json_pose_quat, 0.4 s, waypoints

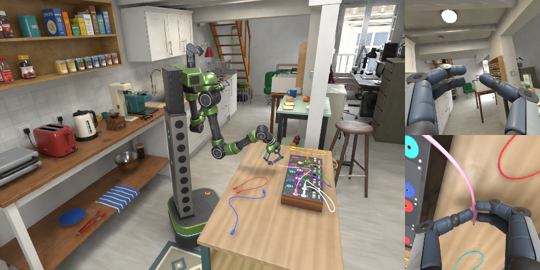R 395 -529 68, 2 -11 -99, -97 25 -4, 2, tips 0 -7 125, 12 12 130, -12 12 131. L 497 474 450, 69 52 51, 69 -69 -22, 21, tips 0 20 130, 12 -18 131, -12 -18 131. Base. Camera -446 -1693 877, 28 88 -39, 95 -32 -5
{"right": {"position": [0.395, -0.529, 0.068], "rotation": [0.026, 0.610, -0.791, 0.047], "gripper": 0.002, "thumb": [0.000, -0.007, 0.125], "index": [0.012, 0.012, 0.130], "middle": [-0.012, 0.012, 0.131]}, "left": {"position": [0.497, 0.474, 0.450], "rotation": [0.379, -0.487, -0.096, -0.781], "gripper": 0.021, "thumb": [0.000, 0.020, 0.130], "index": [0.012, -0.018, 0.131], "middle": [-0.012, -0.018, 0.131]}, "base": [0.000, 0.000, 0.000]}

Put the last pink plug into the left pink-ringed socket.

{"right": {"position": [0.398, -0.589, 0.235], "rotation": [0.049, 0.698, -0.702, 0.133], "gripper": 0.000, "thumb": [0.000, 0.011, 0.112], "index": [0.012, -0.006, 0.119], "middle": [-0.012, -0.008, 0.118]}, "left": {"position": [0.497, 0.473, 0.450], "rotation": [0.379, -0.486, -0.096, -0.781], "middle": [-0.012, -0.019, 0.131]}}
